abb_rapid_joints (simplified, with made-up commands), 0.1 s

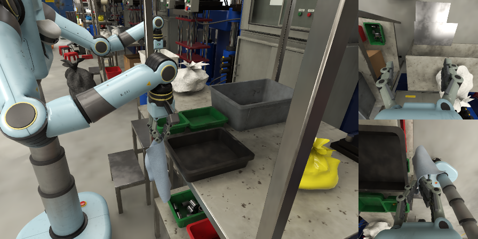R joints 12 48 102 58 -107 -83, 406 -445 115, 1 12 -99, -100 -8 -2, 3. L joints 53 0 62 0 -115 0, 615 241 166, 0 0 -100, 0 100 0, 104. Torso joints 551. Camera 226 -1023 497, 34 82 -46, 93 -38 1
T_ROB_R: MoveAbsJ [12.2,48.4,101.8,57.6,-107.5,-83.0], v10, fine, tool0;
T_ROB_R: g_MoveTo 2.6;
T_ROB_L: MoveAbsJ [53.2,0.0,62.2,0.0,-114.9,0.0], v10, fine, tool0;
T_ROB_L: g_MoveTo 104.0;
Set_torso [551.3];

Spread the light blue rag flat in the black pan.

T_ROB_R: MoveAbsJ [13.0,47.0,97.0,58.9,-102.3,-91.8], v200, fine, tool0;
T_ROB_R: g_MoveTo 0.0;
